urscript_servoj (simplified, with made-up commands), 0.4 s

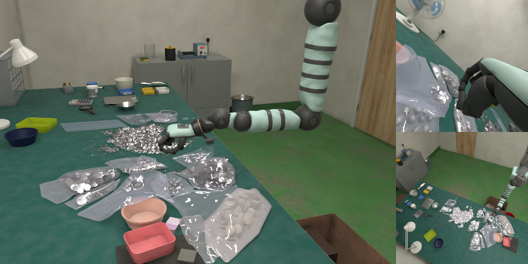R joints 8 -5 103 6 -31 -11, 520 -94 137, 46 -22 -86, 87 -7 49, 0, tips 15 39 109, 21 52 110, 5 44 65, -12 42 58, -28 39 52. Torso joints 338. Base. Camera 732 1032 661, -27 -89 -36, -96 29 1
servoj([0.1422, -0.0954, 1.7996, 0.1063, -0.5341, -0.1880])
rq_move(255)
set_thumb([0.015, 0.039, 0.109])
set_index([0.021, 0.052, 0.110])
set_middle([0.005, 0.044, 0.065])
set_ring([-0.012, 0.042, 0.058])
set_little([-0.028, 0.039, 0.052])
set_torso([0.338])
set_base([0.000, 0.000, 0.0000])

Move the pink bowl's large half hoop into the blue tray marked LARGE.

servoj([0.3613, -0.1663, 1.8004, 0.0501, -0.3272, -0.1037])
set_thumb([0.016, 0.043, 0.107])
set_index([0.021, 0.048, 0.108])
set_middle([0.005, 0.045, 0.065])
set_ring([-0.011, 0.042, 0.058])
set_little([-0.027, 0.039, 0.052])
